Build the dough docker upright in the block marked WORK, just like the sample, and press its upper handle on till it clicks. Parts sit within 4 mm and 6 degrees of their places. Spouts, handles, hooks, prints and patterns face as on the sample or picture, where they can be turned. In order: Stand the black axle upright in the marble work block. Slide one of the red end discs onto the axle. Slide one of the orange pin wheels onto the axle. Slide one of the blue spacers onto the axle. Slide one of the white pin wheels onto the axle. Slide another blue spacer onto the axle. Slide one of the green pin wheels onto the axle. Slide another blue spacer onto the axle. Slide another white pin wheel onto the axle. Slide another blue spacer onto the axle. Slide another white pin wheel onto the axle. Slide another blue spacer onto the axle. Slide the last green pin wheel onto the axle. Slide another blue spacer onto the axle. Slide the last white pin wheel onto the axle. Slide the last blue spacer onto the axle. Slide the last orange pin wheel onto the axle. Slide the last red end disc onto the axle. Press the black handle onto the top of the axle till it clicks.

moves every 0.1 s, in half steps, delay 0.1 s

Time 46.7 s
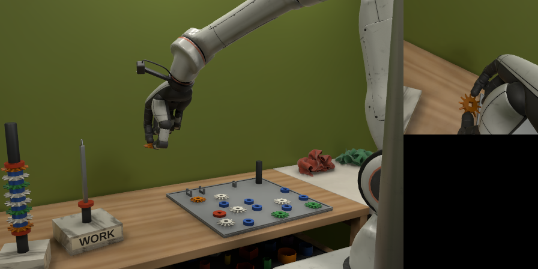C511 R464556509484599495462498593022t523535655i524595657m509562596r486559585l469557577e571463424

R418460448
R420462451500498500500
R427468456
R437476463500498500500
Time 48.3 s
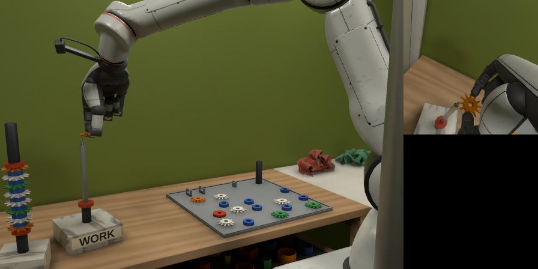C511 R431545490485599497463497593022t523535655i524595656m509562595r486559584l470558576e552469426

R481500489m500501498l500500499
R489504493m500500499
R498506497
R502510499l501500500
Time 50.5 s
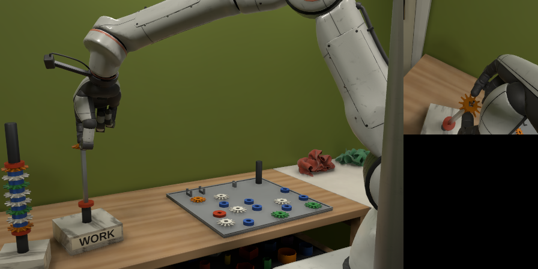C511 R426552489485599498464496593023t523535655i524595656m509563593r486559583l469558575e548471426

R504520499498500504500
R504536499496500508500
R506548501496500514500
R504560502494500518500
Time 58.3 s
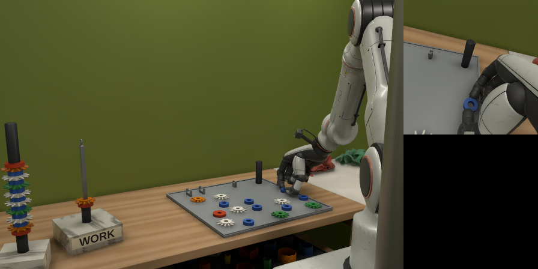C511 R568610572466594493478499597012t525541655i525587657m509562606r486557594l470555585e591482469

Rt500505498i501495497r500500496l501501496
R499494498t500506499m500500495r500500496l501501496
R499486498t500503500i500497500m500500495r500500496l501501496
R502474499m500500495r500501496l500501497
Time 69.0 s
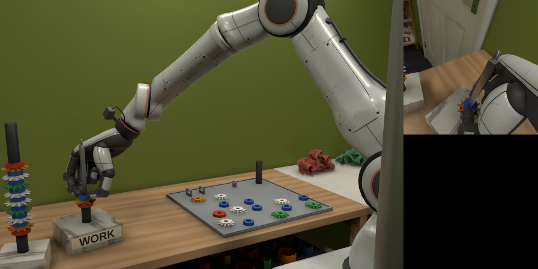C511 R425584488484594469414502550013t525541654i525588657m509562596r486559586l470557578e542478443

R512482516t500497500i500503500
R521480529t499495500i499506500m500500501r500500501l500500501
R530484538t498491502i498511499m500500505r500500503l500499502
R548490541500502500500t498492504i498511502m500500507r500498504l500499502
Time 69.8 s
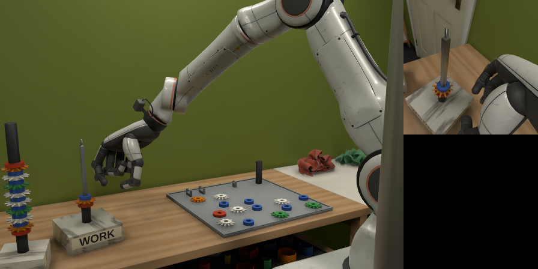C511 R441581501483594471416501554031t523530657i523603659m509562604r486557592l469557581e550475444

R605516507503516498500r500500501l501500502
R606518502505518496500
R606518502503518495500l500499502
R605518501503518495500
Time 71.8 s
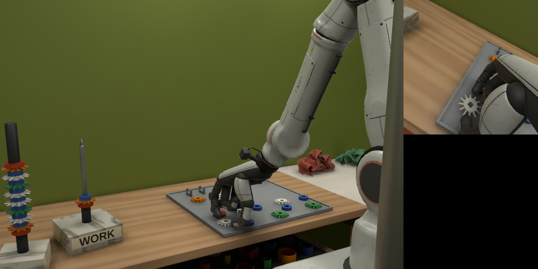C511 R514608505478597486445499583031t523530657i523603659m509562605r486557594l469556585e575465434

R500498500
hold
R497498500
hold
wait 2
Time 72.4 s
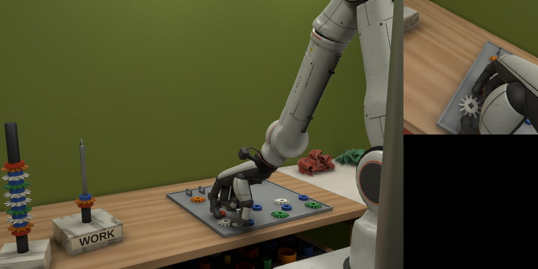C511 R514608505478597486445499583031t523530657i523603659m509562605r486557594l469556585e575465434

R503508500t501506498i501495498
R503514500500502500500
R501510502i501496498
R502504499i501496499
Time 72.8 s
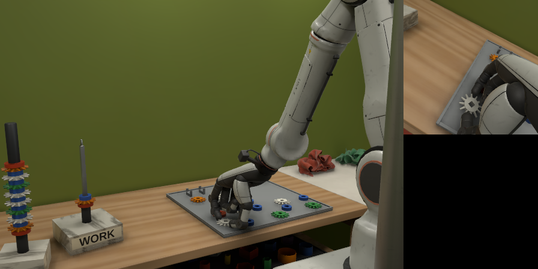C511 R514610506478597486446499584024t524535655i524598657m509562605r486557594l469556585e574465435

Rt499497502i500499500
Rt499500501i500497499m500500499r500501499l501500499
Rt499502500i500496498m500500495r500500496l501501496
Rt499503500i501495498r500500496
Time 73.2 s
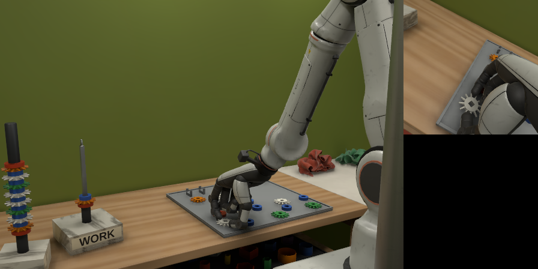C511 R514610506478597486446499584023t524535655i524597656m509562604r486557593l470556584e574465435

R502494499t500505499i501493499m500500495r500500496l501501496
R502484499t500505498m501500496r500500496l501501497
R502470499m501500496r500500496l501501497
R502462499t500503498i501497499m500500496r500501496l500501497
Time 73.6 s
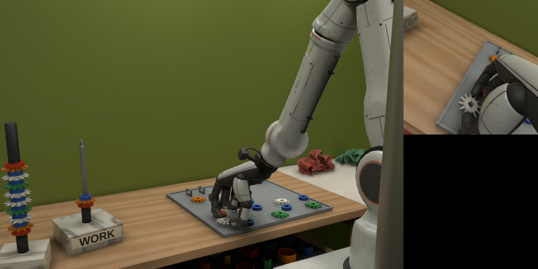C511 R514608506478597486446500584022t524535655i524595656m509562597r486557587l470557579e575465434

R502468499t500502499i500498499m500500496l500500497
R500476500m500501498r499502498l500500498
R500488500
Rm500500501
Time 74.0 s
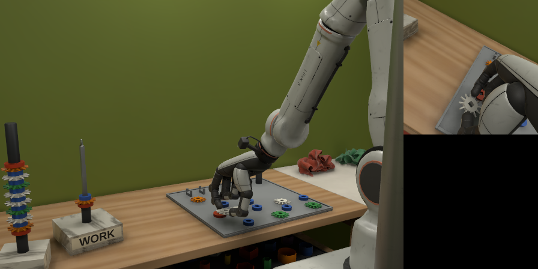C511 R514601505478597487446499584023t524535654i524595656m509563593r486558584l470558575e578463428

Rl500500501
Rm500500501r500500501
R500496500
R492482499500498500500
R480466498r500501499l501500500
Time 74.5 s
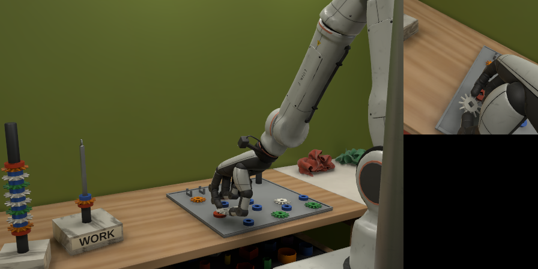C511 R514601505478597486446500584023t524535654i524595656m509563594r486559584l469558576e578463427

R465458497503494500500
R449452497503492500500i500497499m500500499
R433444496502488499500l500500499
R422440495502486499500
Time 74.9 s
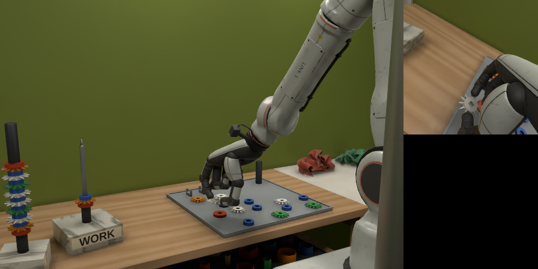C511 R506593505479597487442498582023t524535654i524595656m509563594r486559584l469558576e579463423

R415438496503484498500t500503499m500500499r500500499
R414438494504482499500
R411438494504480499500l501500500
R411438494503480500500m500500501r500500501l501500501
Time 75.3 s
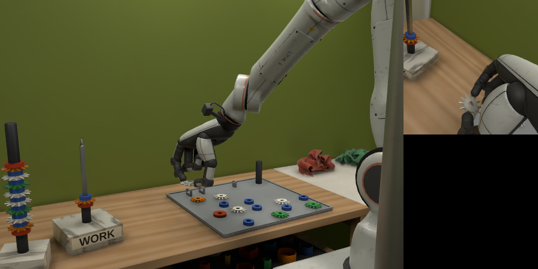C511 R490581504482598487434498575023t524535654i524595656m509563593r486559583l469558575e577463422

R411438494503478500500m500500502
R410438492504478499500r500500501
R408438494504480499500m500500502r500500501l501499501
R408438494503480500500
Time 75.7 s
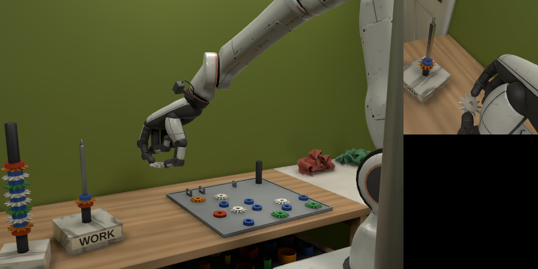C511 R468567503487598488422497562023t524535654i524595656m509563595r486559584l470558576e571464426

R410438492504480502500
R411442491504482502500
R414446489503484500500
R424454488503488500500
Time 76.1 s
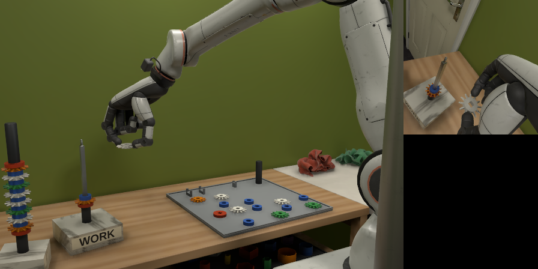C511 R450555501490599489414497551023t524535654i524595656m509563596r486559585l470557577e562467432

R436462487502492503500
R449472484501494504500
R464484483500496503500
R476492483
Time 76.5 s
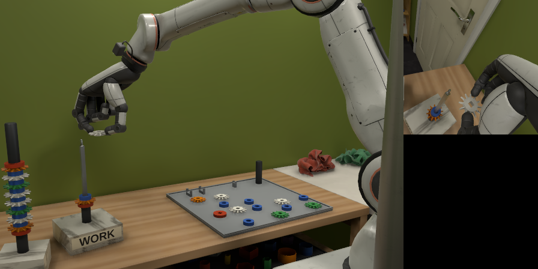C511 R433545498492599490410497543023t524535654i524595656m509563596r486559585l470557577e553470435

R489498489
R499496496m500500498r499500499l500501499
hold
hold
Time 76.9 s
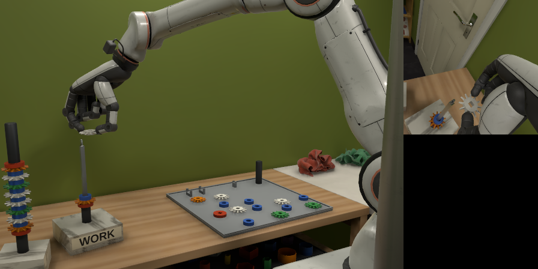C511 R429545496492599490409496542023t524535654i524595656m509563595r486559585l470557577e551471435

hold
hold
R504498499
R506498498
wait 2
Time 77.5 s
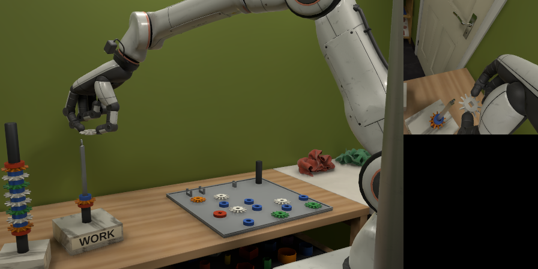C511 R429545496491599490409496542023t524535654i524595656m509563594r486559584l469558576e552471435

hold
R499498488
R493498478498498501500
R489498470497496502500
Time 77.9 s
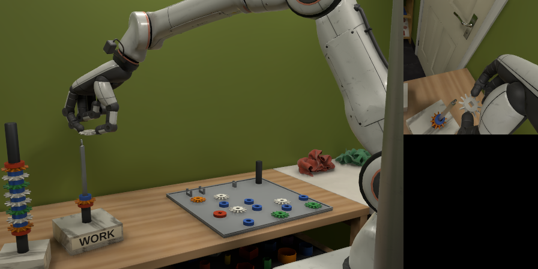C511 R429545495491599490409496542023t524535654i524595656m509563594r486559584l469558576e552471435

R488500469
R491500476
R498502484
R501506492
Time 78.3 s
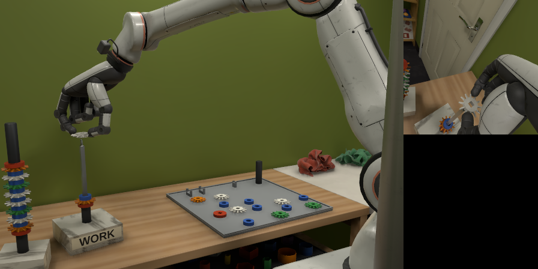C511 R426545489490599488409496541023t524535654i524595656m509563594r486559584l469558576e551471433

R503510498
R503512500
R503514500
R503514498
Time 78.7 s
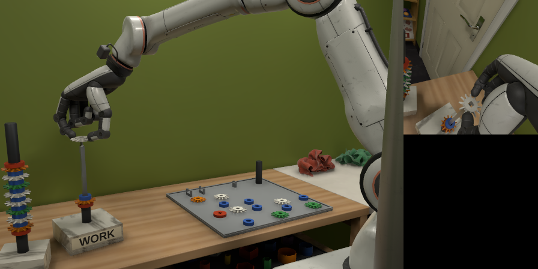C511 R426548488490599488409496541023t524535654i524595656m509563594r486559584l469558576e551471433

R502514499
R501510502
R503510500
hold
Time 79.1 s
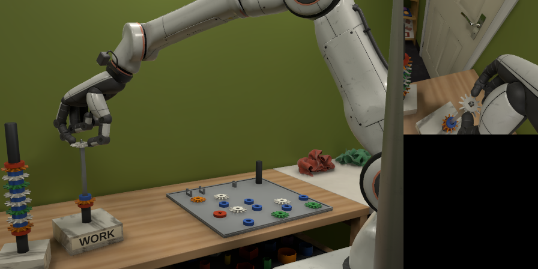C511 R425551488490599488409496541023t524535654i524595656m509563594r486559584l469558576e551471434

R502500499
R502498499
hold
R504500499
R503510500498500501500
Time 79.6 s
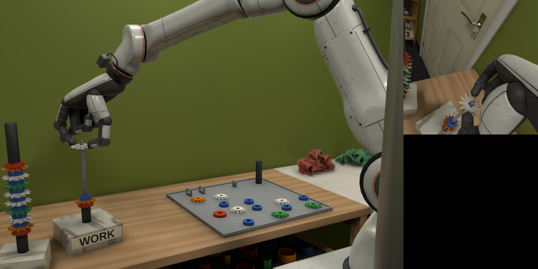C511 R425552488490599488409496541023t524535654i524595656m509563594r486559584l469558576e550471434

R503524500495500504500
R504538502491500505500
R504548502487500506500
R504558502483500508500
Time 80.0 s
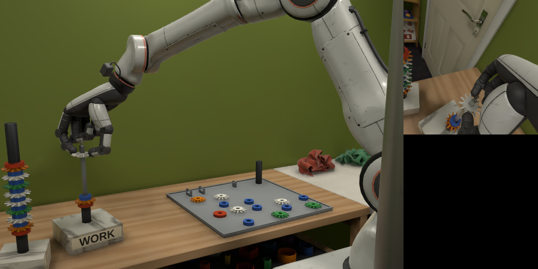C511 R425559488488598483409496541023t524535654i524595656m509563594r486559584l469558576e550472435

R504566502482500509500m500500499r500501499
R506566501485500507500l501500499
R504560502491502505500
R502548499m500500501l501500500
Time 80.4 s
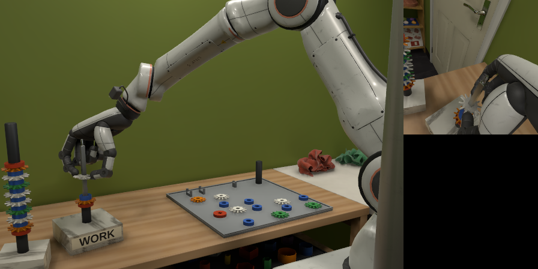C511 R425573488484595472409496541023t524535654i524595656m509563593r486560583l469558575e546475441

R503540498498500501500r500500501
R503528498l500500501
R504520499m500500501
R503510498r500499501l501499501
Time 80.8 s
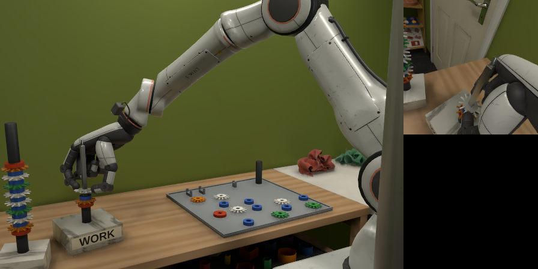C511 R425581488483594471409496541023t524535654i524595656m509563594r486560584l469558576e543478443

R502502499m500500501
Rl501500500
Rr500501499
hold
Rt500501501i500499500m500500502r500500502l501500502
R502496499t499498501i499504501m500499507r500498506l501498504
Rt499496502i499507502m499500508r499500505l501497505
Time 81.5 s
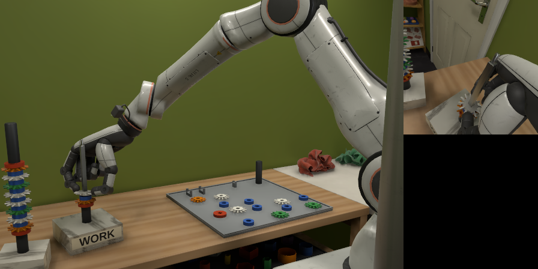C511 R425582488483594471409496541023t524535654i524595656m509563596r486559585l470557577e543478443

R503494500i499507502m499500507r499501504l501498504
R506486508m500500504r500500503l500500503
R512478518i500501500
R519478534r500499502l500501502
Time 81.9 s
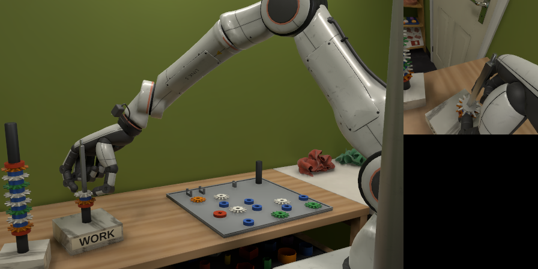C511 R425581489483594471409496541030t523531656i523602658m509562605r486559591l470555583e543478443

R526484546
R544492552500502500500r500499501
R562500556500504500500
R579504552500506500500
